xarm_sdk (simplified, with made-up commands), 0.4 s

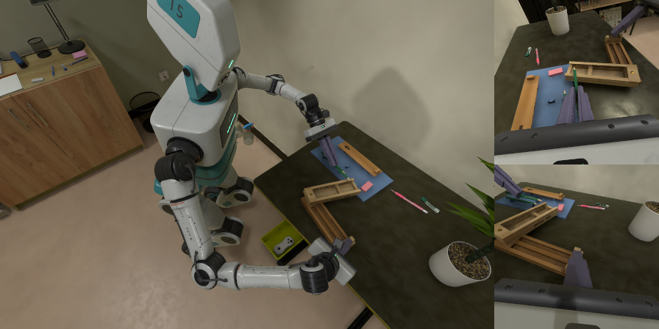R 601 -248 55, 49 66 -57, 81 -59 0, 0. L 545 68 77, 55 -57 -61, -72 -69 0, 7. Base. Camera 358 -596 855, -16 59 -79, 97 23 -2
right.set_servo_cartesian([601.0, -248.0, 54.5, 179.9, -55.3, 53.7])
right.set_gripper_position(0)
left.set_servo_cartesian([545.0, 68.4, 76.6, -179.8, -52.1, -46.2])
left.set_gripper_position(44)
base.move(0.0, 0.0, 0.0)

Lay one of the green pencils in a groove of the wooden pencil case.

right.set_servo_cartesian([600.6, -248.3, 51.3, 180.2, -54.8, 53.6])
right.set_gripper_position(1)
left.set_servo_cartesian([532.2, -24.8, 75.0, -180.1, -52.5, -48.1])
left.set_gripper_position(0)
base.move(0.0, 0.1, 0.0)
